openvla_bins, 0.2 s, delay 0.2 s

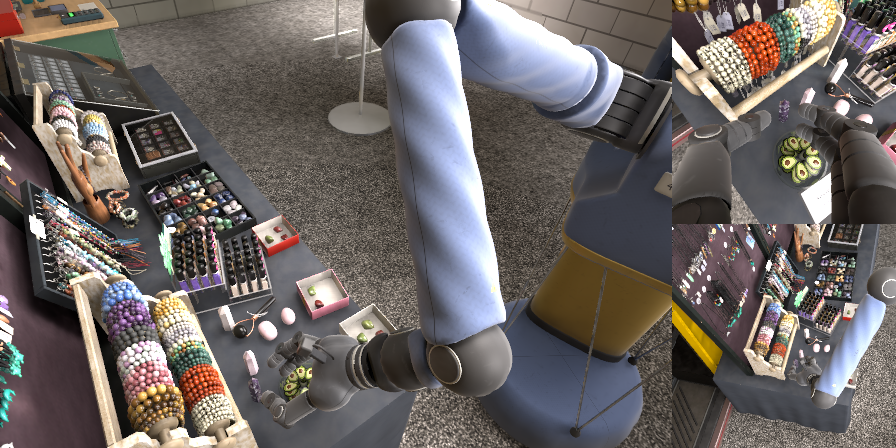R -98 264 666, -74 34 58, 24 -68 70, 34, tips 0 -29 177, 15 28 178, -15 28 178. Camera 1486, 0 -72 -69

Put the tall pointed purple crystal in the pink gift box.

117 135 137 127 127 126 54 128 128 129 128 128 128 128 128 128
